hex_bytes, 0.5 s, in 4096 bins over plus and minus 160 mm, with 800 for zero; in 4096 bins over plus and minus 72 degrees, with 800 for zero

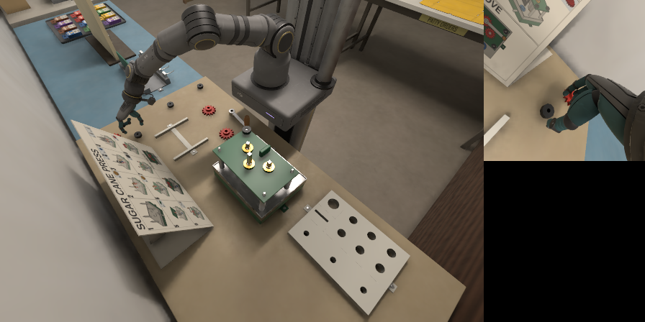R -435 660 597, 0 100 0, -78 0 -63, 37, tips 13 6 104, 13 73 105, 5 37 62. Base. Camera 718, 0 83 55, 100 1 0

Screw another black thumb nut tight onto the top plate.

80B7FE80E8008008008BE800800800800800800800800800800800800
